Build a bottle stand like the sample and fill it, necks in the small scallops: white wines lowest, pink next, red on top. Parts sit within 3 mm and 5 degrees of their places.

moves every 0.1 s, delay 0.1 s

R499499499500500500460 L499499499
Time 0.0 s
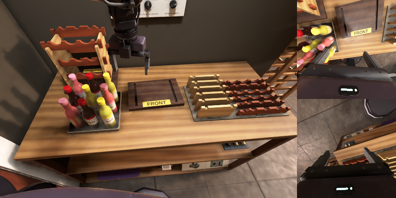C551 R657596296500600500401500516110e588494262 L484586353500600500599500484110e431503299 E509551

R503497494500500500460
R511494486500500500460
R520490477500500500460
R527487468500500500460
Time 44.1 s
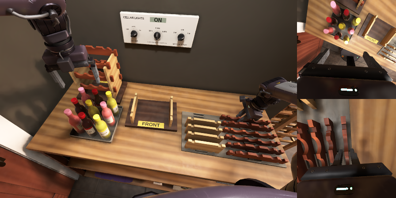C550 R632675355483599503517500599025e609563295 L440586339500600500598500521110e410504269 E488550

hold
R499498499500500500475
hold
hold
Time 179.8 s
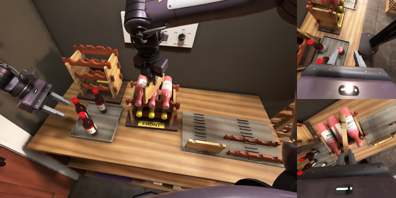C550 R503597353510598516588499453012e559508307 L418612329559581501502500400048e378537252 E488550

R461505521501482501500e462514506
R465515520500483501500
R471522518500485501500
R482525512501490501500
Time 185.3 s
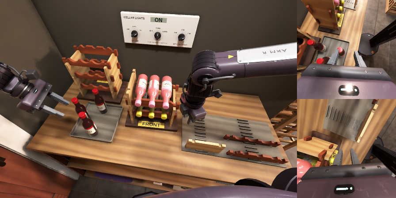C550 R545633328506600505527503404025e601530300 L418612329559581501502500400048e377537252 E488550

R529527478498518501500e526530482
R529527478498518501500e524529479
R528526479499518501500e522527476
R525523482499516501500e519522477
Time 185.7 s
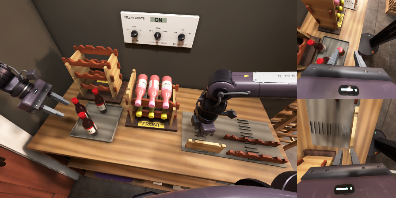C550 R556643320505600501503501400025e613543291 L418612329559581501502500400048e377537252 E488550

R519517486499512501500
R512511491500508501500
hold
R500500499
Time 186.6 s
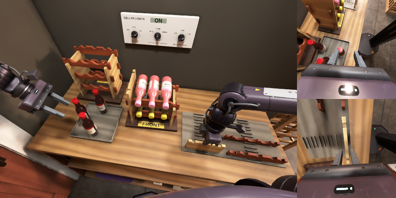C550 R565653314503600500483500401025e620550282 L418613329559581501502500400048e377537252 E488550

R499524499e494510509
R500527499e492510511
R500523499e494508509
R500514498e496506506
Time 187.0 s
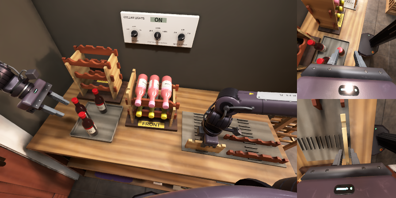C550 R565660314503600499483500401025e619553285 L418612329559581501502501400048e377537252 E488550

hold
R500499499
R500498499500500500476
hold
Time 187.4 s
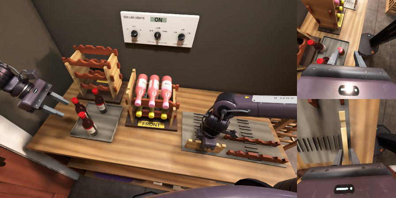C550 R565664314503600500483500401025e618554286 L418612329559581501502501400048e377537252 E488550

R500500500
hold
hold
hold
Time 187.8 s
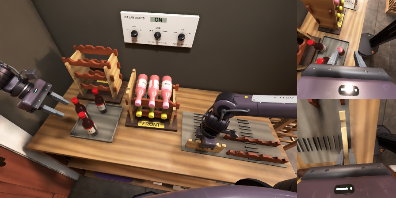C550 R564664314504600499483500401012e618554286 L418612329559581501502500400048e377537252 E488550

hold
hold
R501490499
R500480499500499500500
R498474502500496500500
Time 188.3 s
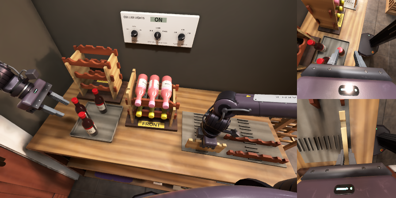C550 R565662314503600499483500401012e618554285 L418612329559581501502500400048e377537252 E488550

R496471506500492500500
R493471511500488500500
R490474514500484499500
R489476516500482499500
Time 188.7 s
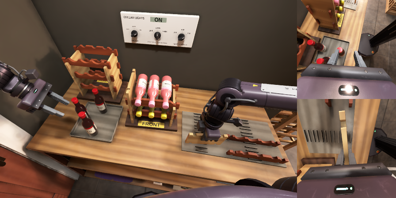C550 R563650317503600500495500400012e619551284 L418612329559581501502501400048e377537252 E488550

R490477516500482500500
R490478515500482500500
R490478515500482500500
R490479515500483500500
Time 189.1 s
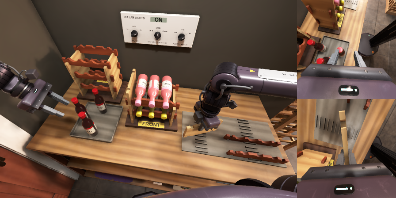C550 R558639325504600501526500403012e616548289 L418612329559581501502500400048e377537252 E488550

R490479515500483500500e487484514
R490478516500482500500e488477512
R490478516500482500500e487476511
R490478515500482500500e486481511
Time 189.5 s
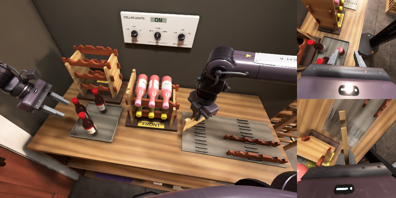C550 R553630332503600501551500414012e612541293 L418612329559581501502500400048e377536252 E488550

R490478515500482500500e484481511
R490479515500483500500e483479510
R490479515501483500500e485482508
R490479515501482500500
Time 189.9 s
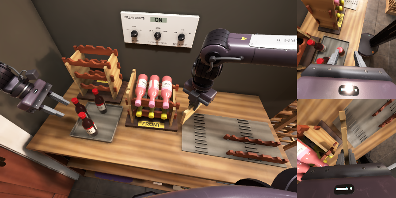C550 R548621339503600502572499431012e606532297 L418612329559581501502500400048e377537252 E488550

R490479515500482500500
R489481516500482500500e481484509
R488483516500483500500e478480508
R487486518500483500500e477483509
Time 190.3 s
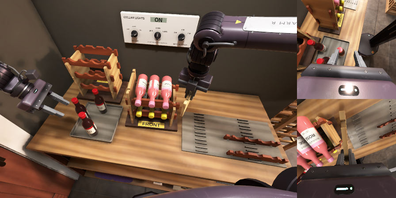C550 R544612347502600503588499453012e600526300 L418612329559581501502500400048e377537252 E488550

R486490519501482500500
R484495520501482500500
R483499519500484500500
R487502515500488501500
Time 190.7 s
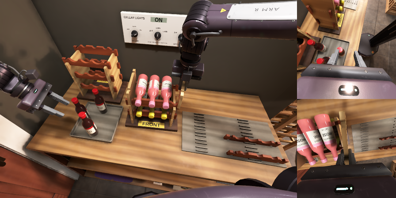C550 R538609355502600503597499476012e591521304 L418612329559581501502501400048e377537252 E488550

R491503510501491501500
R497502504
R500500500
hold
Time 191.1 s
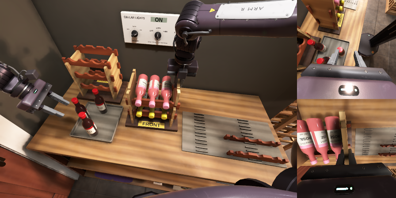C550 R533610360501600504599500489012e585521307 L418612329559581501502500400048e378537251 E488550

R501499499500500500500
hold
hold
hold
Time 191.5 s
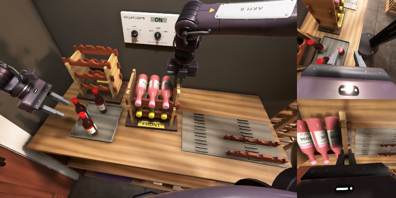C550 R533610360501600504599500489012e585521307 L418612329559581501502500400048e378537251 E488550

R501499498
hold
R501503498
R501507498
R501509499
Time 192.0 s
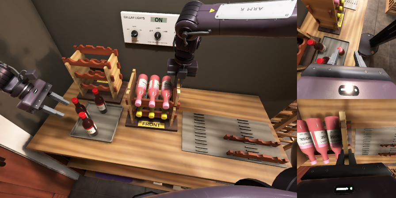C550 R533611360501600504599500489012e585521307 L418612329559581501502500400048e377537252 E488550

R501509499
R501508499
R501506498
R501506498
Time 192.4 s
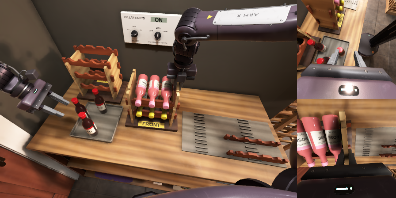C550 R533615359501600504599500489012e585523308 L418612329559581501502500400048e378537251 E488550

R501506498
R501504499
hold
hold
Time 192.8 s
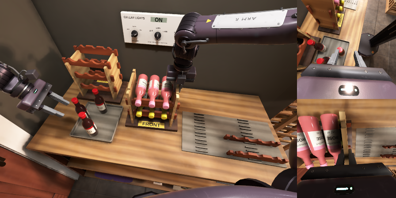C550 R533618359500600504599500489012e585524308 L418612329559581501502500400048e377537251 E488550

R500500499500500500513
hold
hold
hold
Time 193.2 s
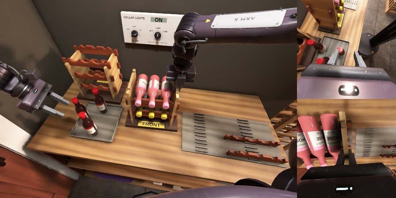C550 R533618360501600504599500489012e585524309 L418612329559581501502501400048e377537252 E488550

hold
hold
R501497498
R501486498
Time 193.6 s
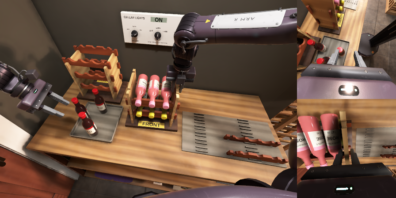C550 R533618360501600503599500489025e585524308 L418612329559581501502500400048e378537251 E488550

R501476499
R504475498500501501500
R510480496499504501500
R521489491498509502500e514497491
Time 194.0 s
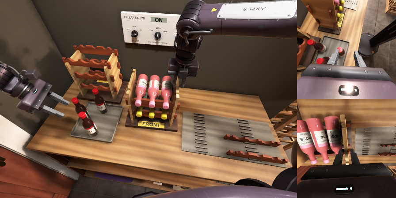C550 R534610359500600504599500489025e586521307 L418612329559581501502500400048e378537251 E488550

R530498488498513503503
R536507486498516504500
R538515484497518504500
R538520484497518504500
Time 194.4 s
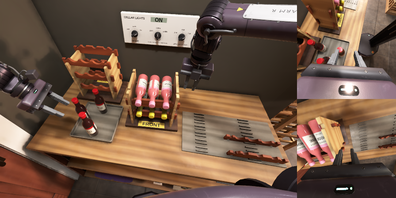C550 R547610354495600501594505467025e597523300 L418612329559581501502500400048e378537252 E488550

R537522485497518504500
R536522485497518504500
R536523484497518504500
R536524484497518503500
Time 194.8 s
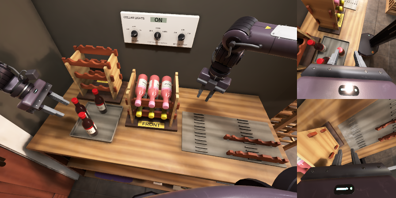C550 R563619348489599498581508442028e611532291 L418612329559581501502500400048e377537252 E488550

R536524485497518503500
R535524485497518504500
R536524485497518504500e515524477
R536524485497518504500e512522477
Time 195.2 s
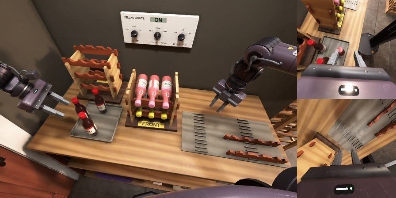C550 R579630342482598497562509422028e621543280 L418612329559581501502500400048e377537252 E488550

R536524485497518503500e510516479
R536524486497518503500e508512481
R536524486497518504500
R536524485497518504500
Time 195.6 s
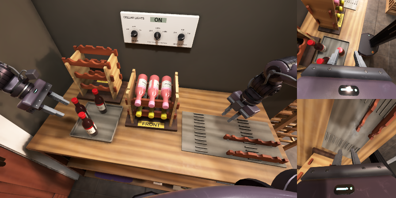C550 R595641336476597498537508407028e626551269 L418612329559581501502500400048e377537252 E488550

R536524486497518503500
R536524486497518503500
R536524486497518503500
R536524486498518503500
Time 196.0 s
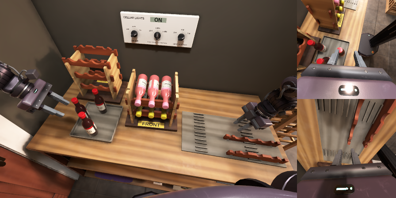C550 R611653330470595501510504401028e628554262 L418612329559581501502500400048e377537252 E488550

R534523486498517503500e501497501
R528518488498514503500
R519512492498510502500
R510506496499505500500
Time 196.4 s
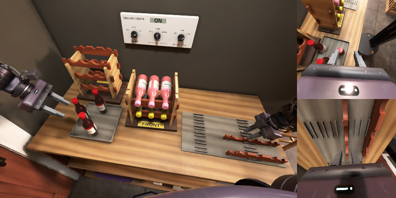C550 R625663325466594505486500401028e628555261 L418613329559581501502500400048e377537252 E488550

hold
hold
hold
hold
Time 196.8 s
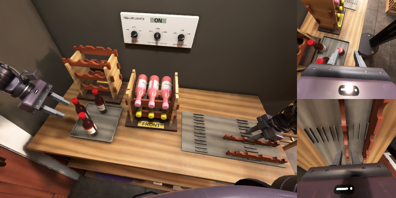C550 R627664324466594505484500401028e628555262 L418613329559581501502500400048e377537252 E488550

hold
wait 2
R498498499
hold
hold
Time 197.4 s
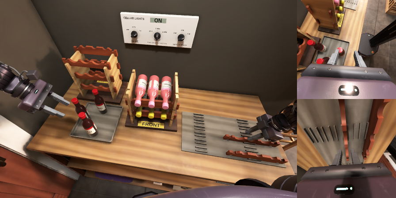C550 R626664325467594505484500401028e628555262 L418613329559581501502500400048e377537252 E488550

hold
R499511499
R498522499
R498525498
R499522498
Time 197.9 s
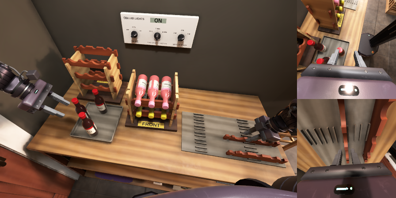C550 R626667325466594505484500401028e627554265 L418613329559581501502501400048e377537253 E488550

R499512498
hold
R500499498
R500499498500500500473
